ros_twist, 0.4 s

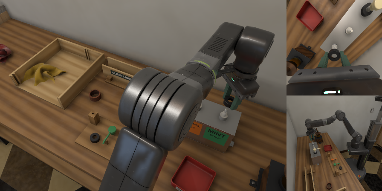R 704 75 232, 0 0 -100, 45 89 0, 37. Camera 184 -73 805, 44 48 -76, 73 -68 -1

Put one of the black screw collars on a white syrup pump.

twist: {linear: {x: 0.004, y: -0.002, z: -0.029}, angular: {x: 0.02, y: 0.00, z: 0.10}}
gripper: {position: 0.032}
